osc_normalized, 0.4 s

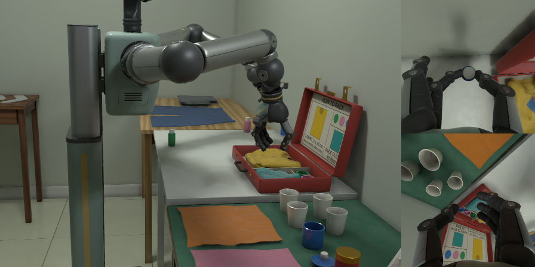R 453 -387 975, 20 21 -96, -70 71 1, 34, tips 0 -27 145, 23 25 147, 0 25 146, -23 25 147. L 726 210 928, 58 -11 -81, -18 -98 0, 18, tips 0 20 144, 23 -78 145, 0 -15 146, -23 -80 145. Base. Camera -29 -1598 1312, 20 95 -24, 98 -20 3

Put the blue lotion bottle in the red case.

[0.000, 0.000, 0.000, 0.000, 0.000, 0.000, 0.45, 0.000, 0.000, 0.000, 0.000, 0.000, 0.000, 0.000, 0.000, 0.000, 0.000, 0.000, 0.000, -0.161, -0.060, 0.033, -0.006, -0.003, -0.039, 0.95, 0.000, 0.000, 0.000, 0.000, 0.000, 0.000, 0.000, 0.000, 0.000, 0.000, 0.000, 0.000, 0.000, 0.000, 0.000]
